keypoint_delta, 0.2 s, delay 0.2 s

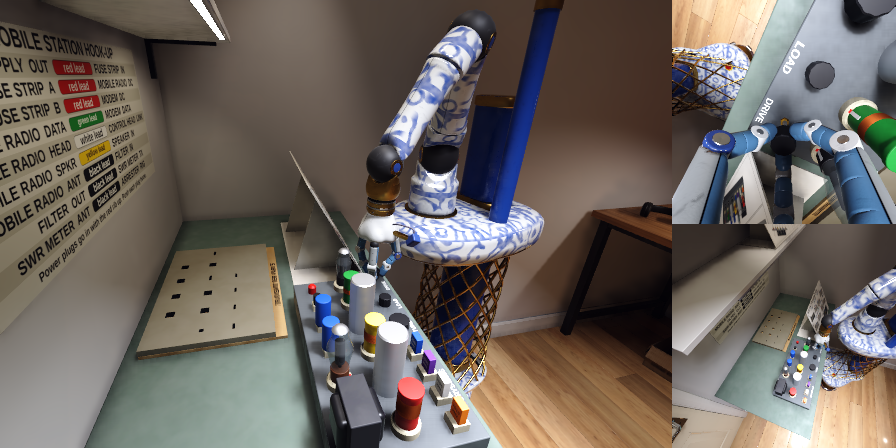R 99 407 662, -1 100 0, -97 -1 -23, 18, tips 0 -17 146, 14 7 145, -16 9 145. Base. Camera 497, 1 40 92, 100 -3 0

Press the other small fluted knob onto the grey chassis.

R498503497490500497520501504t500519490i477489486m524485484 B500500500
